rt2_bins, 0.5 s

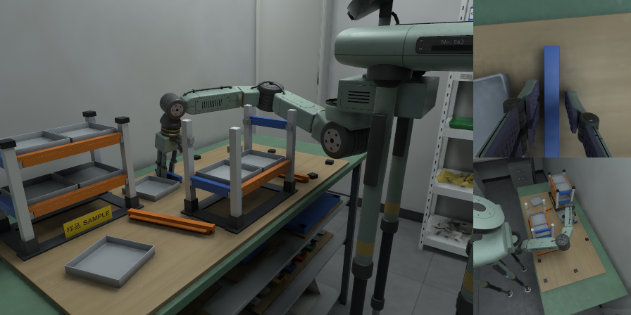R 786 200 42, 25 -2 -97, -9 -100 0, 29. Base. Camera -94 958 461, 57 -76 -31, -80 -60 -1

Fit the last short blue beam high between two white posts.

0 128 128 124 128 128 128 239 128 128 128
